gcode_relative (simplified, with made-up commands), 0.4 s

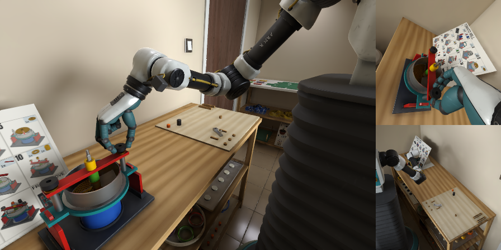R 465 -416 180, 0 0 -100, 98 -19 0, 21, tips 15 28 124, 24 64 126, 6 64 125, -10 43 56, -22 42 51. Base. Camera 593 5 425, -59 -69 -41, -76 65 2

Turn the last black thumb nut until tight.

G91 G1 X-0.1 Y0.2 Z-0.4 A-0.2 B-0.1 C-41.2 S7.0
